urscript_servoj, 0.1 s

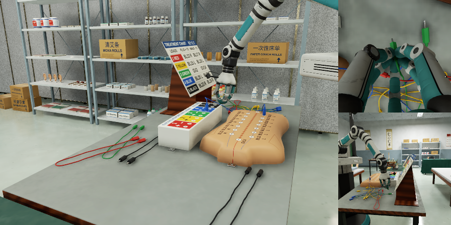R joints -22 56 84 15 37 95, 618 265 60, -1 16 -99, 9 -98 -16, 7, tips 0 -12 146, 13 -5 145, 8 10 146, -6 8 146, -11 -4 146. Torso joints 767. Base. Camera -628 981 395, 91 -31 -27, -32 -95 -1
servoj([-0.3781, 0.9818, 1.4730, 0.2602, 0.6503, 1.6555])
rq_move(244)
set_thumb([0.000, -0.012, 0.146])
set_index([0.013, -0.005, 0.145])
set_middle([0.008, 0.010, 0.146])
set_ring([-0.006, 0.008, 0.146])
set_little([-0.011, -0.004, 0.146])
set_torso([0.767])
set_base([0.000, 0.000, 0.0000])

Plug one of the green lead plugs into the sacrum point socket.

servoj([-0.4117, 0.9559, 1.4604, 0.1128, 0.6997, 1.8084])
rq_move(235)
set_thumb([0.000, 0.008, 0.133])
set_index([-0.015, 0.004, 0.126])
set_middle([-0.010, -0.013, 0.125])
set_ring([0.013, -0.017, 0.124])
set_little([0.017, 0.005, 0.125])
set_base([0.000, 0.000, -0.0001])
